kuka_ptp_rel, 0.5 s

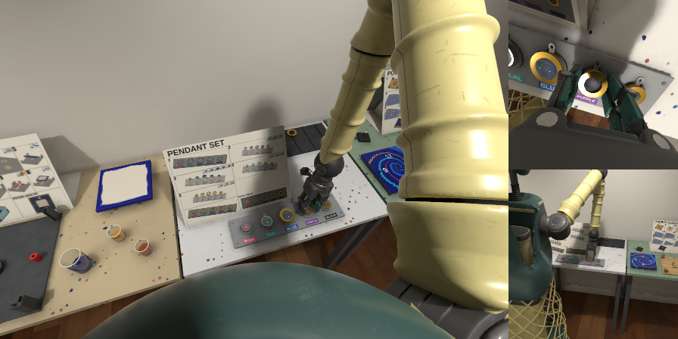R joints 123 18 -8 126 -44 3 24, 498 -343 867, -2 10 -99, 1 -99 -10, 45. Torso joints 796. Base. Head -16 51. Camera 123 -25 1639, 60 -17 -78, -28 -96 0

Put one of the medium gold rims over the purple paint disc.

PTP_REL {A1 -1.54, A2 -4.83, A3 -1.11, A4 0.23, A5 2.25, A6 2.71, A7 1.07}
GRIP(35.2)
